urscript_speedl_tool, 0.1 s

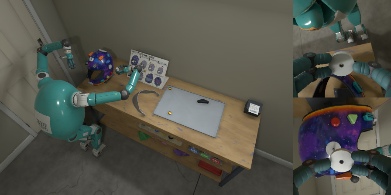R -346 1205 1305, -91 27 31, -33 -5 -94, 30, tips 0 -26 130, 12 21 131, -12 22 130. L -764 1138 1265, 5 85 -52, -67 42 62, 31, tips 0 24 129, 12 -23 131, -12 -23 131. Base. Camera 2211, -4 79 62, 100 5 0

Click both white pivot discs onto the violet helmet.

speedl(in_tool([0.000, 0.000, 0.000, 0.00, 0.00, 0.00]), a=5) # right
rq_move(224) # right
set_thumb([0.000, 0.000, 0.000]) # right
set_index([0.000, 0.000, 0.000]) # right
set_middle([0.000, 0.000, 0.000]) # right
speedl(in_tool([0.000, 0.000, 0.000, 0.00, 0.00, 0.00]), a=5) # left
rq_move(223) # left
set_thumb([0.000, 0.000, 0.000]) # left
set_index([0.000, 0.000, 0.000]) # left
set_middle([0.000, 0.000, 0.000]) # left
set_base([0.000, 0.028, 0.02])
